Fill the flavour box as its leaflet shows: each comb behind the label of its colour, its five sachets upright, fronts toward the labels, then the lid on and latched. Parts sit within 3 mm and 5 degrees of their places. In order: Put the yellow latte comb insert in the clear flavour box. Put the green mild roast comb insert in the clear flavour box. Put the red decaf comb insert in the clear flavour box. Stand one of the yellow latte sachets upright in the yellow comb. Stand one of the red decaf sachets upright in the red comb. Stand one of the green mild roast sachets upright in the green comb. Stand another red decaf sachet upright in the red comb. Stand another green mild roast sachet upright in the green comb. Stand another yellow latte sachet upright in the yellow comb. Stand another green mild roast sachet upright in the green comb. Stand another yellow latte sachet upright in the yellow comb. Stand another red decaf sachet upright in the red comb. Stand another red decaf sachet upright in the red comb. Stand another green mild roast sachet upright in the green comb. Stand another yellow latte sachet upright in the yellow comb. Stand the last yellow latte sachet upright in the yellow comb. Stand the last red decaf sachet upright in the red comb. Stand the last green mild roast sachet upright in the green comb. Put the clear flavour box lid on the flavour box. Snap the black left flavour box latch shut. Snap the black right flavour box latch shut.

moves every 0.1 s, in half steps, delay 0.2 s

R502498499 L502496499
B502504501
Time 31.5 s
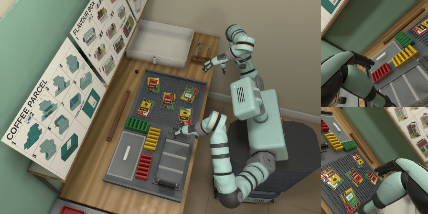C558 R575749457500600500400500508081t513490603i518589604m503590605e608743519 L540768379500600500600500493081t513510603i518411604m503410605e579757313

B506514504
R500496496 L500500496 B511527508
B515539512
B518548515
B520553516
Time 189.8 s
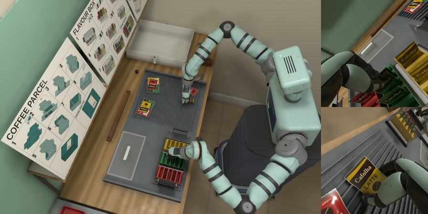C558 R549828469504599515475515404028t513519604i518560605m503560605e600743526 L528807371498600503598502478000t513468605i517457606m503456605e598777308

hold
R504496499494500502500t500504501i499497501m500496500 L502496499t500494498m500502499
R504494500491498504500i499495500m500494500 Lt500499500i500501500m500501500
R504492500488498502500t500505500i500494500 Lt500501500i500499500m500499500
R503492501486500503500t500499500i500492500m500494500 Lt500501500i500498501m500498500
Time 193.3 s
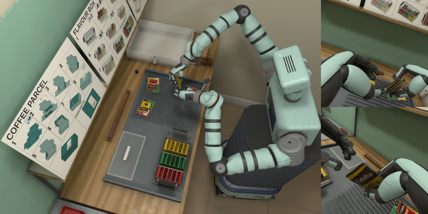C558 R531775457508586450401501486000t512529604i521537604m504542605e610715521 L535763443481550584596492527022t513478604i518443606m503443605e577776348

hold
L501498497
Rt503514495
hold
hold
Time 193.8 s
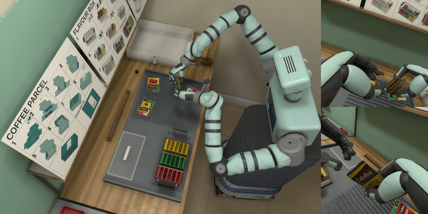C558 R531775457508587451401501486000t513529604i520539604m504541605e610715521 L535763442481550584596492527022t513478604i518443606m503443605e577776348

L505500509499496509500t500495500i500506500m500505500
L507504519497492514500
Rt503514495i497492496 L503510526497494510500i500506500m500505500
L498512529t500496500i500507500m500506500
L494510519t500496500i500506500m500505500
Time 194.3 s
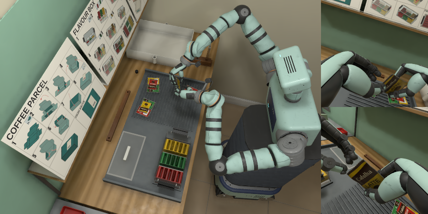C558 R531775457508587451401501486000t513529604i520539604m504541605e610715521 L535764445475550583595499530014t513474604i518448606m503447605e577777350

L497504510i500507499m500506499
L501500502t500496500i500506499m500506499
Lt499496500m500505500
Rt504514495i495491496 Lt499500500i500502500m500501500
Lt500496498i499503498
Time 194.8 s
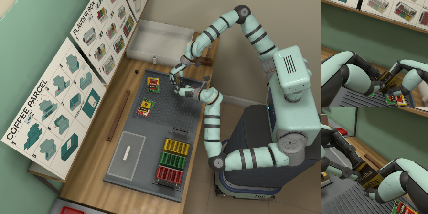C558 R531775457508587451401501486000t514529604i521538604m504541605e610715521 L534766449474550583595499530002t513470605i518456605m503455605e577778354

Lt501492497i499505498m500501499
Ri498492496 Lm500501498
Lt501492498m500503499
Lt501493498i500505498
L504496499
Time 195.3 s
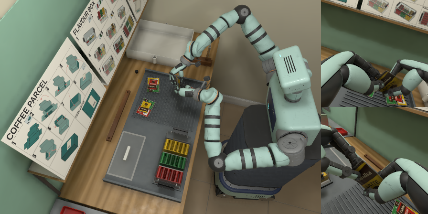C558 R531775457508587451401501486000t514528604i519538604m504540604e610715521 L534766449474550583595499530000t513468604i518457605m503455605e577778354

hold
hold
Rt502512496i497495498m500496498 L502494499
R503494497t501504499i499499499m500499499
Rt500499500i501501500m500501500 L504494499
Rt500499500m500502500 L504494499
